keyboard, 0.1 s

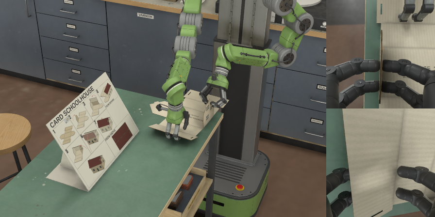R 59 1288 1765, 8 99 14, 41 -16 90, 45, tips 18 -30 131, 18 30 130, -18 30 130, -18 -31 131. L 203 1237 1889, -31 76 -57, -88 0 48, 0, tips 18 7 125, 18 -8 123, -18 -8 128, -18 7 127. Base. Camera 2148, 0 55 84, 100 0 0

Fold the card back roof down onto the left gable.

R> d3 r12 w6 k1 j1
